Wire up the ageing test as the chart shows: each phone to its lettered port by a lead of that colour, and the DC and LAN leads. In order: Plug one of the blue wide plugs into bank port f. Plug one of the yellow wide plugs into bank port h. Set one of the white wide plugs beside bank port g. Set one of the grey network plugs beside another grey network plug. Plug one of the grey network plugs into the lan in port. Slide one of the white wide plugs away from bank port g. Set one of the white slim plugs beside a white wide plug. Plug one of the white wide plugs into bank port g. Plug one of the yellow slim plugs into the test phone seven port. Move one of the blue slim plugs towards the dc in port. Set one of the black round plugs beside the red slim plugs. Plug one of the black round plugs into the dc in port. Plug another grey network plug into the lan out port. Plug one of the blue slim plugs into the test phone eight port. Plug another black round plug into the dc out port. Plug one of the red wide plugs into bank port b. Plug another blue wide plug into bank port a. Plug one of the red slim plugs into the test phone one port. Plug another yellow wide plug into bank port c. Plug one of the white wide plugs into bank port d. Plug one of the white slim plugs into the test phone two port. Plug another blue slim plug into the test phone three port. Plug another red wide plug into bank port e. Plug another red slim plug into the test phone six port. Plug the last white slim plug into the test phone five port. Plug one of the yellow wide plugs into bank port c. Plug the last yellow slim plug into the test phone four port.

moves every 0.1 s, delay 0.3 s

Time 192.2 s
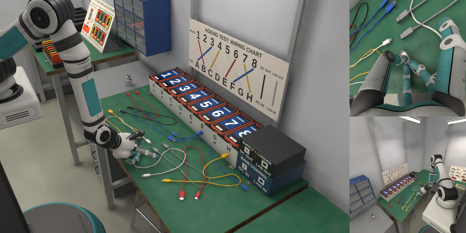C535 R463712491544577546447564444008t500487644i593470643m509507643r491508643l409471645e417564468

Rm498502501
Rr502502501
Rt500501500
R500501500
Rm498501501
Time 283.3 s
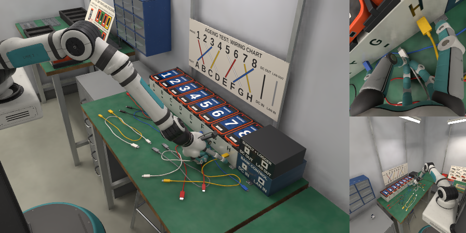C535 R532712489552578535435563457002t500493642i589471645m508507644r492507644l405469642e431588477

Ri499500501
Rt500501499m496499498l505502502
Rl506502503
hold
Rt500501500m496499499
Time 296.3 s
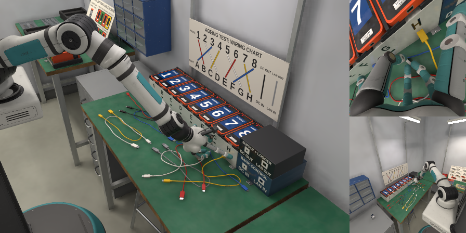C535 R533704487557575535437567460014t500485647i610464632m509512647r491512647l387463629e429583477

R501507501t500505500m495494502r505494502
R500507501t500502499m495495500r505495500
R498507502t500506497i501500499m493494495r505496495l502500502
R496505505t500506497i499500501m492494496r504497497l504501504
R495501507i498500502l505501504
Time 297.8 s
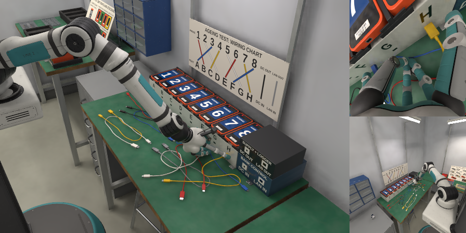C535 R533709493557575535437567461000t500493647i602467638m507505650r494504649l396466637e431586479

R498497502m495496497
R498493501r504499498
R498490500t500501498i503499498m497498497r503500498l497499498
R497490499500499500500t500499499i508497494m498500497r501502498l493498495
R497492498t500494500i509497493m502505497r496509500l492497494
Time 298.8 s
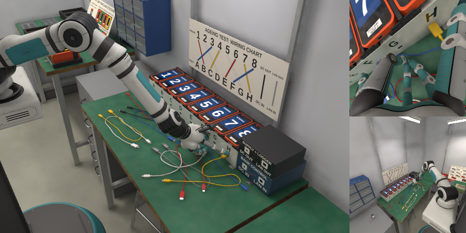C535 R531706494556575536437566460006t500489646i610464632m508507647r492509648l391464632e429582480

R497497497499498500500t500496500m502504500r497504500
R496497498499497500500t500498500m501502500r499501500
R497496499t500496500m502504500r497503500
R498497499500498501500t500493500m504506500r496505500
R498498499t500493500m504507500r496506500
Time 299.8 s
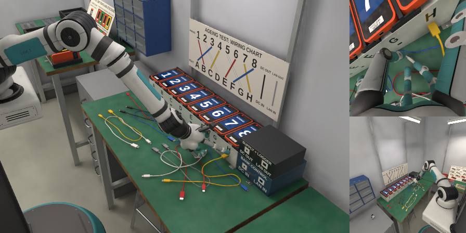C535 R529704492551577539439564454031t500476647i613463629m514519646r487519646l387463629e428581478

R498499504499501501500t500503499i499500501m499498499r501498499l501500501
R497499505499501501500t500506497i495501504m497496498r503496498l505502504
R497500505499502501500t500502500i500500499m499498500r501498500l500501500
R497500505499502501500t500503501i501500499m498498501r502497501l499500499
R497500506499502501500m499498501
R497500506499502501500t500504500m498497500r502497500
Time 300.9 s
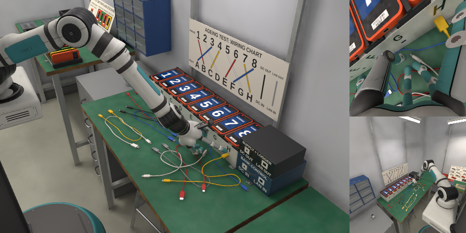C535 R528705496551579534435561455018t500484646i612463629m510514646r490514647l388464629e428579482

R499506502t500505500m497496500r503495500
R499507501t500505500m496495499r504495499
R500507500t500505500m495494501r505494501
R501505499500500500500t500501499
R502502498t500505497i499501501m495495496r506494497l501500501
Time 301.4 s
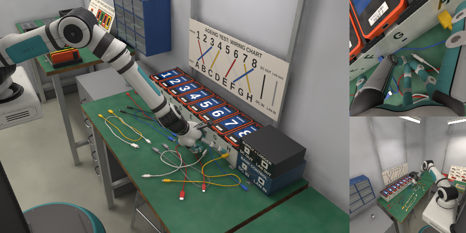C535 R527707497550580533434560456005t500491647i612463629m507509647r493509647l388464629e429580483

R503498497t500509495i495502505m493493492r508491494l505501504
R504496497t500507497i494502505m494496494r507494496l506502505
R504496497t500504498i494502505m495497496r505496497l506502505
R504497497i495501504m495497497l505502504
R504498497i494502504l505502504
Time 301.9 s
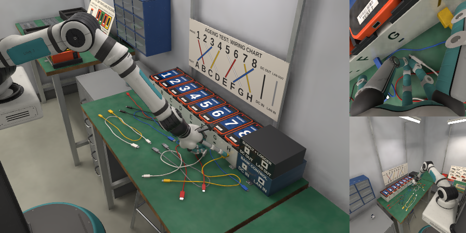C535 R529710497550580534434560456000t500494646i611464630m507505648r494504649l389464631e430583482

R504498497i496501503l504501503
R504499497i497501502l503501502
R504500497r505496497
R504500497
R504501497t500503498
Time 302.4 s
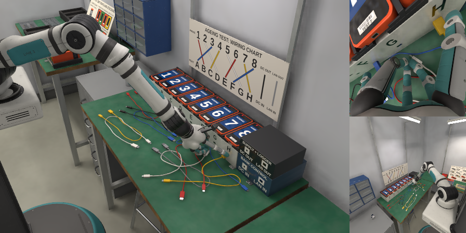C535 R531709495550580534434560456000t500495646i602467638m507506648r494505650l397467637e430584482

R503501497
R502500498
Rl499500500
R499496500t500501499i503499498m497498498r505498497l497499498
R498492500t500499500i508497494m498500499r503501498l492497494
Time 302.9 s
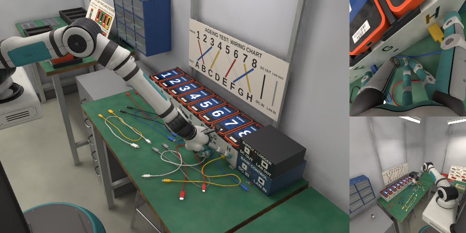C535 R534709493550580534434560456000t500494646i601467638m506506648r494505650l399467638e431587481

R498490499t500494500i511496491m500503499r499505498l490497492
R497490499t500498500m498501499r501503498
R497493498t500495500m500503499r499504498
R497496497501499499500t500498501m499501500r501502499l498499498
R496497496501498499500t500495500m502504499r499504499
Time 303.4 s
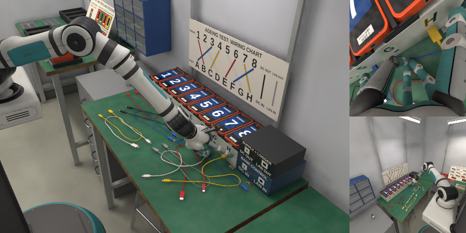C535 R534707493550580533434560456002t500492646i608465633m507507647r493506649l392465633e431585480

R496496496501498499500t500498500m501502500r500502500
R496496496501499498500t500496500m502504500r498504500
R496497496501499498500t500498500m501502500r499502500
R496497496501498499500t500496500m503504500r497504500
R497496496t500499500m501502500r499501500
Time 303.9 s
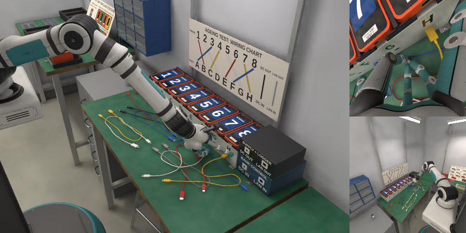C535 R533705491550579535435562455010t500486646i613463629m508510646r492511647l387463629e430583479

R497497496500499499500t500496500m503504500r497503500
R496497497500499499500t500493500m504506500r496505500
R497498498501499499500t500493500m504506500r496506500
Rr497504500
hold
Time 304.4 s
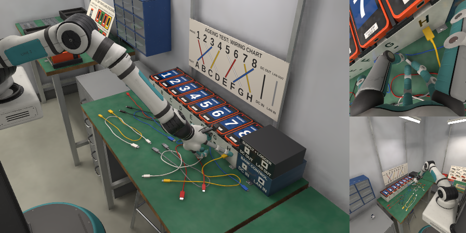C535 R531704489551577538438564454019t500483646i613463629m510514646r490514647l387463629e429582477

hold
hold
hold
hold
R499499501499500500500
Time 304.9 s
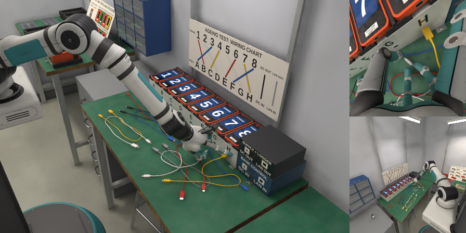C535 R531704489552576539439564454032t500476646i613463629m514520646r486520647l387463629e429582476

R499499503499500501500t500504499i499501501m498498499r502497499l502501502
R499499504499500502500t500501500i500500499m500499500r501499500l500500499
R499499503t500504500m498497500r503496500l500500499
R499499503499499501500t500503501i501500499m498497501l499500499
R500499504498499501500t500504500r503496500
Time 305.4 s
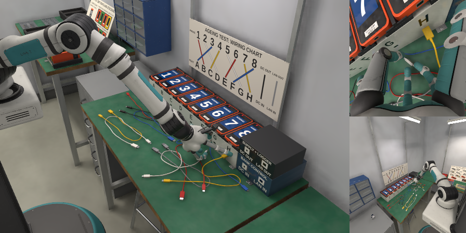C535 R531704489551577538438564454031t500477646i612463630m514519646r486519646l387463629e429582477

R500498504498499501500t500505500m497496500r503496500
R499499504499499502500t500505500m497495500r503496500
R499499503499500502500t500505500m497495500r503496500
R500499503499500501500t500505500m497495500r503496500
R500499503t500503500
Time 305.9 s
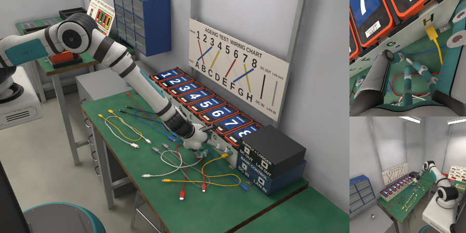C535 R531704491548579537437561451021t500482646i613464629m511516647r490514647l387464629e429582478

R500501502t500504498i499500502m497497498r502497498l501500502
R500501501t500501500i500499500m498498500r501498500l500499500
R500501500t500504501m497496500r503496500
R500502500t500503501m497496500
R500504500t500505500i501500499m495494502r505495502l499500499
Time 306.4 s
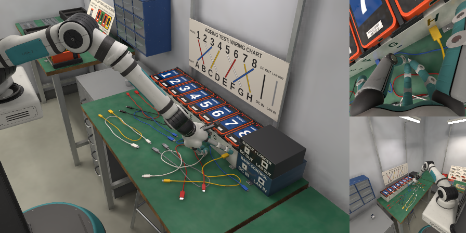C535 R532704492547581536436559451007t500489646i613464629m508510647r493509647l387464629e430583479

R499505500t500503499m495496500r504496500
R499506500t500506497i500501500m494494494r506494495l500501500
R500504499t500509495i497501503m491491492r508492493l503501503
R501503499t500505498i495502505m495496496r505497498l505502504
R502502498i497501503
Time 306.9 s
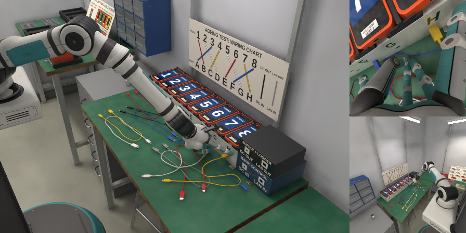C535 R532707492547581536436559450000t500494647i611464631m507507651r494506650l389464631e430585479

R502503498t500504498r505499498l501500501
R503504498t500504497i501500499l502501502
R502504498
R501504499i500500499l499500499
R501505499t500504498i498500501
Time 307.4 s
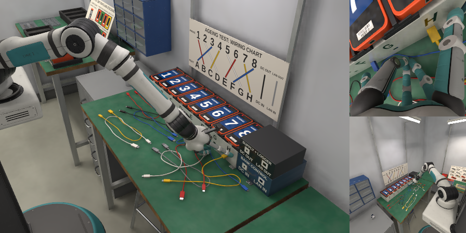C535 R533707492547581536436559451000t500493647i605466636m506505650r494503649l395466636e431586479

R501506499t500504498i496501502r504501499l498499498
R500506500t500503497i496501503
Ri497500502r504502499
R498504501500499501500
Rm495497497r504503500
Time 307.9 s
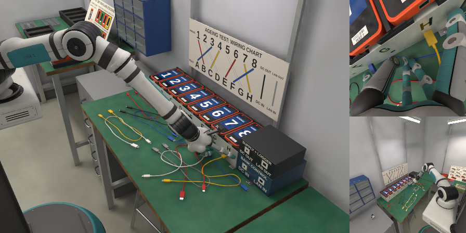C535 R535708490547580536436559451000t500492647i605467636m506504650r494502647l397467637e432589479

Rt500503498
Rr503504500
hold
Rt500503498
R499503501500501501500r503505501
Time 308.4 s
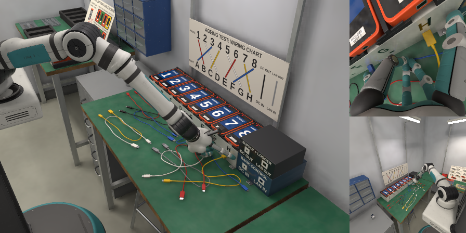C535 R535709490547581536436559451000t500491646i604468637m506504649r494501647l397467638e432589478

R500502500500502501500t500502499
R500501499500503500500t500502499
R501500498500504500500
R501500497
R501501497500501499500
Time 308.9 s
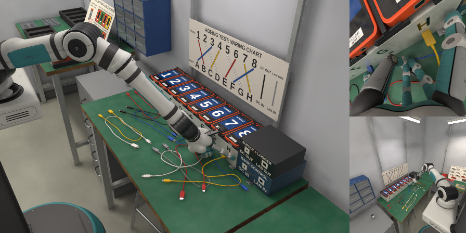C535 R536709490547581535434559452000t500492646i602467638m506504649r493503647l397467638e432589479

R501500497500501499500
R501501497
R501501497
R501501498
hold
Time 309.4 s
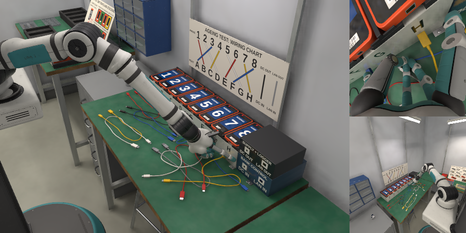C535 R537709489549581533433559455000t500492646i602467638m506504649r493504647l397467638e432589479

Rt500503499
hold
hold
R498497500
R498493499
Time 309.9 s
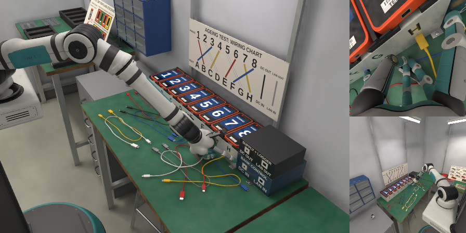C535 R538709488549581533433559455000t500492646i602467638m506504649r493503647l397467638e432590478

R498490499
R497488500l496499497
R496490500499498498500t500500499i502499498m497499498r502502500
R494494500498496496500t500497500i507498495m499501497r500505499l496499497
R493497500499495495500t500492501i510497492m502506498r497509499l496499497
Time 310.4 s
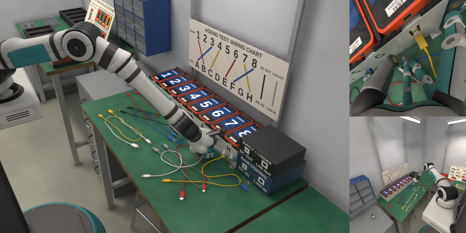C535 R537707487549581533433559455000t500493646i602467638m506504649r493506648l397467638e431589478

R493497500499495494500t500495501i509497493m500503498r499506499l496499496
R492498500498495494500t500495501m502505500r497506500l496499496
R492498501498495494500t500497500m502504500
R493497501498495494500t500494500m504506500r497504500l496498496
R493497500498496494500t500498500m502504500r499501500
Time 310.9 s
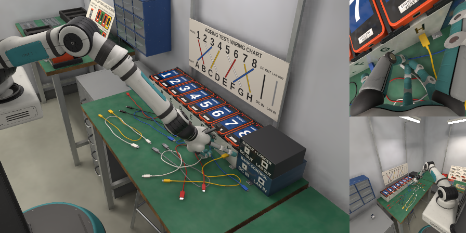C535 R535705487553578534441563449010t500487646i612464630m507508647r492513647l393466634e430584477

R492498500499496494500t500496500m503505500r498503500
R492498500499495494500r498501500
R493498499498495495500t500494500m504505500r497504500
R494498500499497496500r498503500
R496498500500498498500t500498500
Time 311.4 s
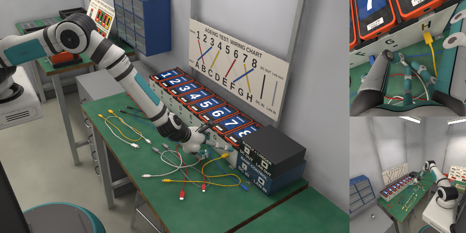C535 R532704488558573536452566443020t500482646i613463629m510513646r489516647l393465634e429582476

R498499500500499499500r499500500
hold
R499499501r500499500
hold
hold
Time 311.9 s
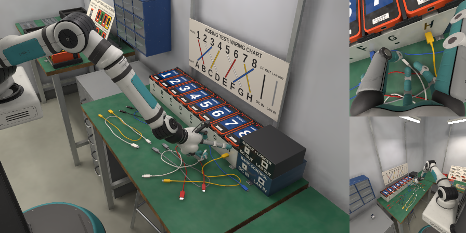C535 R530704487560570538459568439031t500477646i613463629m514518646r486519647l393465634e428581475

R498504503
R497510505
R497512504
R498511502t500501500m499499500r501498500l494498495
R498506500r501499500
R498503500t500504498i498501502m497497498r502497498l497499497
R499502500t500507497i494502505m496495497r503496498l502501502
